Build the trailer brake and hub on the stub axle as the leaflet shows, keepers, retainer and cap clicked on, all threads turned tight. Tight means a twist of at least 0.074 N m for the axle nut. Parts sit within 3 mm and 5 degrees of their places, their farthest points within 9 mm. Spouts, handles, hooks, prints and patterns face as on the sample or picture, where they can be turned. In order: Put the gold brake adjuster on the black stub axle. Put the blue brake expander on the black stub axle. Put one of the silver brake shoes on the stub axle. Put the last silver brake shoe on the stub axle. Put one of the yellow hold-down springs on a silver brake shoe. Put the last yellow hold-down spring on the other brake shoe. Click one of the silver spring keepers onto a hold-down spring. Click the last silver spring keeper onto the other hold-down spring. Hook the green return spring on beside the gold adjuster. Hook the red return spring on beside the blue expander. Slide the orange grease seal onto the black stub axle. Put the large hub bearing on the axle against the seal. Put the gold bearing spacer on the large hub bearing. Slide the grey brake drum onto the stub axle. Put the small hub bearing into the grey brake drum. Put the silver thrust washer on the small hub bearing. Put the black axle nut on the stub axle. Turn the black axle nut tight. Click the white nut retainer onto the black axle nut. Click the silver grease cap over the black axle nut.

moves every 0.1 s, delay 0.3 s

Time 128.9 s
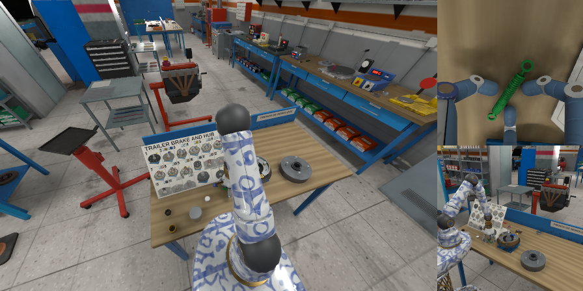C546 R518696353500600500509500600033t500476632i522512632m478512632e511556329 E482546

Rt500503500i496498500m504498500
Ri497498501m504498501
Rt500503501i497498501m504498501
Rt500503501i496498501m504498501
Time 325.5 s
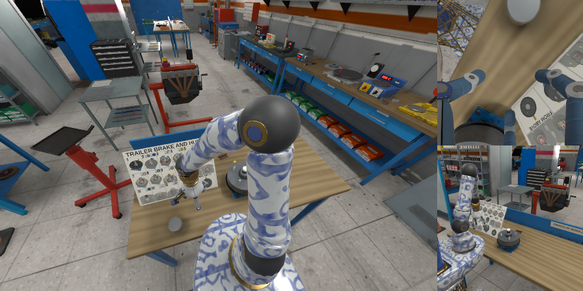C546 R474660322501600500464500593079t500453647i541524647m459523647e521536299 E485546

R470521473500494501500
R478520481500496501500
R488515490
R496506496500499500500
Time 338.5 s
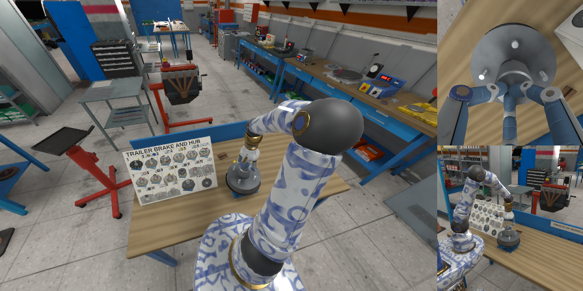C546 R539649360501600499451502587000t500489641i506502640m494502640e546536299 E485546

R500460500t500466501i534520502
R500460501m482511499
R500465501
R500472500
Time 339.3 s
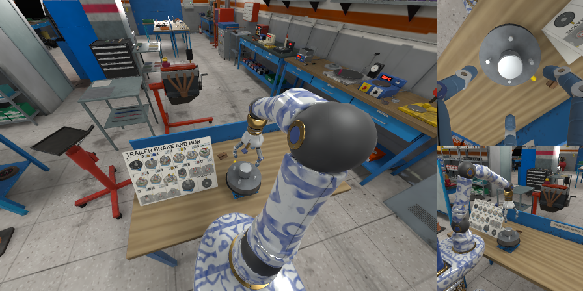C546 R538627360500600500451500587102t500441647i551529647m449530647e539532287 E485546

hold
hold
hold
hold
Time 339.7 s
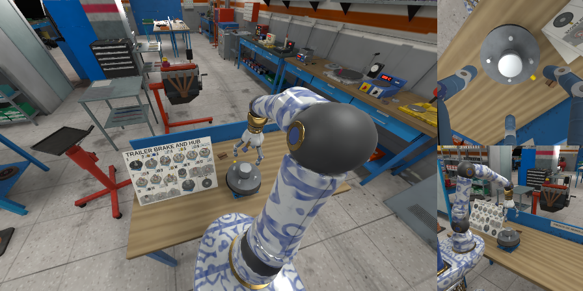C546 R538626360500600500451500587102t500441647i551529647m449530647e538531286 E485546

hold
hold
hold
hold
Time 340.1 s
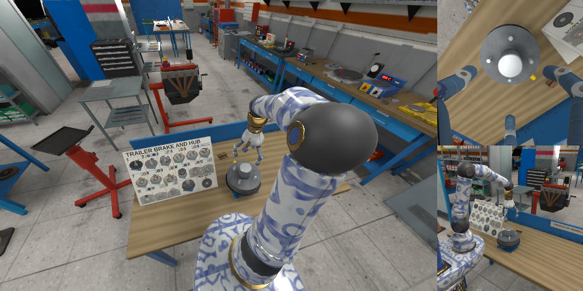C546 R538626360500600500451500587102t500441647i551529647m449530647e539531286 E485546

hold
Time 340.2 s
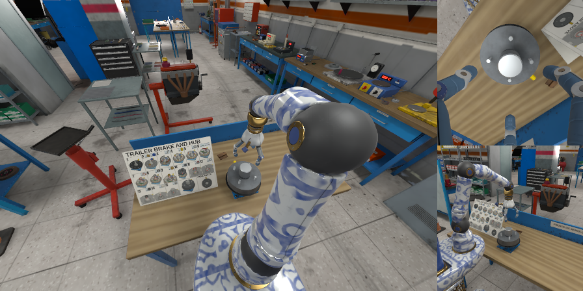C546 R538626360500600500451500587102t500441647i551529647m449530647e539531286 E485546

hold
hold
hold
hold
hold
hold
hold
R501500500
done
